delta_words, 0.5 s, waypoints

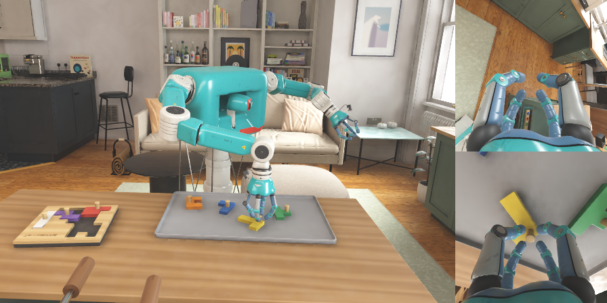R 108 494 1021, -1 100 0, 96 0 -29, 28, tips 0 -21 123, 21 0 123, 0 21 123, -21 0 123. L 572 356 1570, 64 65 -41, 61 -76 -23, 30, tips 0 22 123, 22 0 123, 0 -21 123, -21 0 123. Base. Camera 533, 0 27 96, 100 -2 0

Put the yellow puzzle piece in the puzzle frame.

R down 5 close 21t500507500i493500500m500493500r505500500 L right 0i500500500m500500500r500500500 B500500500
